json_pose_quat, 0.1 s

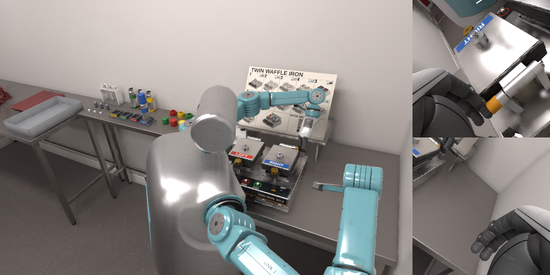R 400 -263 292, 0 0 -100, 77 64 0, 34, tips 15 22 125, 23 71 126, 6 71 125. L 556 229 150, 11 10 -99, 67 73 15, 25, tips 15 -27 125, 23 -66 126, 6 -67 126. Base. Camera -55 -711 909, 16 83 -54, 97 -24 -9
{"right": {"position": [0.400, -0.263, 0.292], "rotation": [0.002, 0.422, 0.906, 0.000], "gripper": 0.034, "thumb": [0.015, 0.022, 0.125], "index": [0.023, 0.071, 0.126], "middle": [0.006, 0.071, 0.125]}, "left": {"position": [0.556, 0.229, 0.150], "rotation": [0.033, 0.364, 0.928, 0.065], "gripper": 0.025, "thumb": [0.015, -0.027, 0.125], "index": [0.023, -0.066, 0.126], "middle": [0.006, -0.067, 0.126]}, "base": [0.000, 0.000, 0.000]}

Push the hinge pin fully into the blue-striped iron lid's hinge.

{"right": {"position": [0.399, -0.262, 0.292], "thumb": [0.016, 0.022, 0.125]}, "left": {"position": [0.560, 0.225, 0.152], "rotation": [0.034, 0.366, 0.928, 0.065], "index": [0.024, -0.066, 0.126]}}
